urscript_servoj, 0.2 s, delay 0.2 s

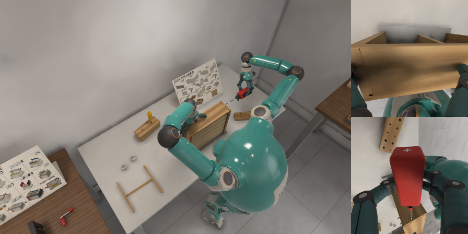R joints 86 124 -73 110 -46 101 28, 243 -446 274, -33 34 -88, -87 26 42, 35, tips 0 -27 145, 12 25 146, -12 25 146. L joints 144 47 -107 111 132 -56 149, 366 -22 264, -5 -18 -98, -28 -94 19, 126, tips 0 92 134, 12 -92 135, -12 -92 135. Torso joints 450. Base. Camera -38 657 1403, 38 -47 -80, -79 -61 -2
servoj([1.5011, 2.1683, -1.2656, 1.9186, -0.8001, 1.7702, 0.4908]) # right
rq_move(185) # right
set_thumb([0.000, -0.027, 0.145]) # right
set_index([0.012, 0.025, 0.146]) # right
set_middle([-0.012, 0.025, 0.146]) # right
servoj([2.5154, 0.8121, -1.8596, 1.9412, 2.2956, -0.9853, 2.6030]) # left
rq_move(0) # left
set_thumb([0.000, 0.092, 0.134]) # left
set_index([0.012, -0.092, 0.135]) # left
set_middle([-0.012, -0.092, 0.135]) # left
set_torso([0.450])
set_base([0.000, 0.000, 0.0000])

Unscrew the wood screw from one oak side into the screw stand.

servoj([1.4973, 2.1754, -1.2707, 1.9083, -0.8006, 1.7747, 0.4692]) # right
rq_move(214) # right
set_thumb([0.000, 0.016, 0.120]) # right
set_index([0.012, -0.010, 0.130]) # right
set_middle([-0.012, -0.011, 0.129]) # right
servoj([2.5179, 0.8053, -1.8596, 1.9400, 2.2954, -0.9841, 2.6078]) # left
set_thumb([0.000, 0.091, 0.134]) # left
set_index([0.012, -0.088, 0.137]) # left
set_middle([-0.012, -0.089, 0.137]) # left
set_base([0.000, 0.000, -0.0001])
